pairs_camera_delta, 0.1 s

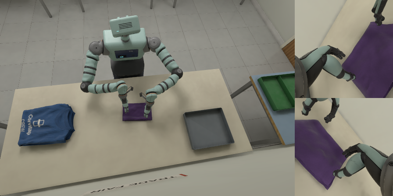R -170 75 1195, -6 41 91, 18 90 -40, 58, tips 13 6 105, 18 77 106, 3 77 105. L -7 111 1185, -4 27 96, 17 -95 27, 63, tips 13 -2 105, 18 -77 106, 3 -79 105. Base. Camera 1202, 6 -40 -92

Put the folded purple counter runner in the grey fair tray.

R: position x=+1 y=-2 z=-2 rotation rx=+0.0 ry=-0.1 rz=+0.0 grip=+4 thumb thumb_x=+0 thumb_y=-4 thumb_z=+0 index index_x=+0 index_y=+0 index_z=-1 middle middle_x=+0 middle_y=-1 middle_z=+0 | L: position x=+4 y=-12 z=+5 rotation rx=-1.9 ry=-1.0 rz=-1.9 grip=+1 thumb thumb_x=+0 thumb_y=+1 thumb_z=+0 index index_x=+0 index_y=-2 index_z=+0 middle middle_x=+0 middle_y=+1 middle_z=+0 | base forward=+0 left=+0 turn_left=+0.0
